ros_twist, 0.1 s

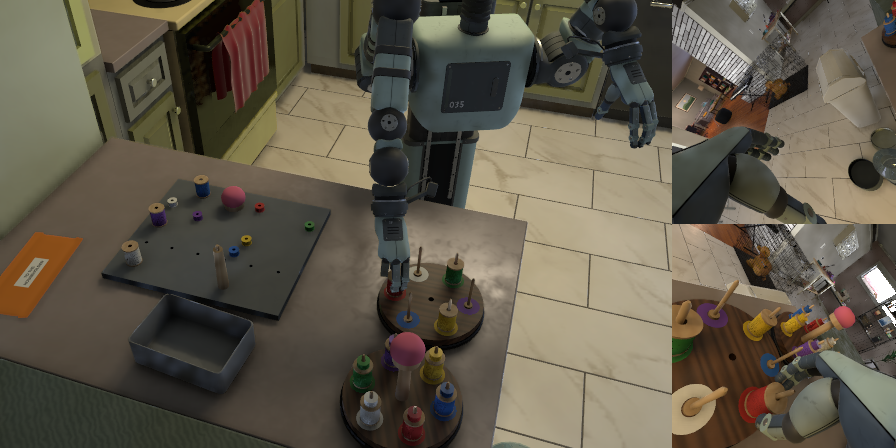R 578 -247 71, 0 -1 -100, 100 -2 0, 38, tips 13 14 105, 20 65 105, 5 65 106, -8 33 54. L 447 168 280, 0 0 -100, -96 -29 0, 81, tips 13 10 103, 18 -89 104, 3 -89 105, -11 -90 102. Base. Camera 1383 -436 910, -75 7 -66, 9 100 0

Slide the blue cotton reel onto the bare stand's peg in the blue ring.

right_twist: {linear: {x: -0.020, y: -0.018, z: 0.170}, angular: {x: 0.01, y: 0.02, z: -0.09}}
right_gripper: {position: 0.042}
right_thumb: {thumb_x: 0.000, thumb_y: 0.000, thumb_z: 0.000}
right_index: {index_x: 0.000, index_y: 0.000, index_z: 0.000}
right_middle: {middle_x: 0.000, middle_y: 0.000, middle_z: 0.000}
right_ring: {ring_x: 0.000, ring_y: 0.000, ring_z: 0.000}
left_twist: {linear: {x: 0.000, y: 0.000, z: 0.000}, angular: {x: 0.00, y: 0.00, z: 0.00}}
left_gripper: {position: 0.081}
left_thumb: {thumb_x: 0.000, thumb_y: 0.000, thumb_z: 0.000}
left_index: {index_x: 0.000, index_y: 0.000, index_z: 0.000}
left_middle: {middle_x: 0.000, middle_y: 0.000, middle_z: 0.000}
left_ring: {ring_x: 0.000, ring_y: 0.000, ring_z: 0.000}
cmd_vel: {linear: {x: 0.000, y: 0.000}, angular: {z: 0.00}}
